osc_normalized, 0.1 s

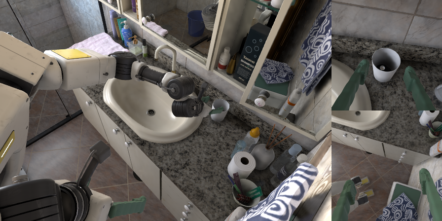R 427 -10 1272, 14 41 -90, 97 -25 4, 124. L 722 532 970, 57 60 -56, 73 -69 0, 70. Camera 553 -154 1770, -5 62 -79, 99 10 2

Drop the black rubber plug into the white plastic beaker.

[0.000, 0.000, 0.000, 0.000, 0.000, 0.000, -1.00, -0.025, -0.032, 0.017, -0.009, 0.003, 0.002, -0.13]
